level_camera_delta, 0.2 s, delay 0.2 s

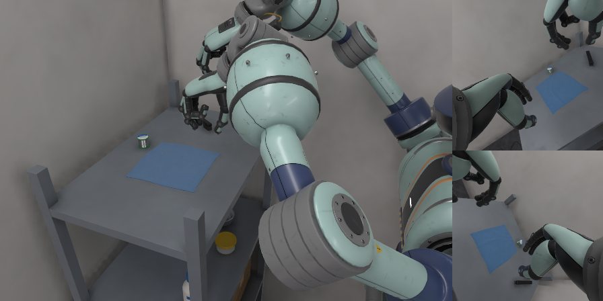R -11 267 795, 0 94 33, -100 2 -5, 32, tips 16 23 124, 24 70 125, 6 71 125, -9 40 66. L -37 315 616, -3 100 9, 90 6 -42, 32, tips 15 -23 124, 24 -70 125, 6 -71 125, -10 -40 65. Camera 911, 0 52 85, 100 0 0

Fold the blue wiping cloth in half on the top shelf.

R450580524486508502503t500499500i500502500m500501501r499500500 L444565536498505499503t500501500i500498500m500499501r500500500
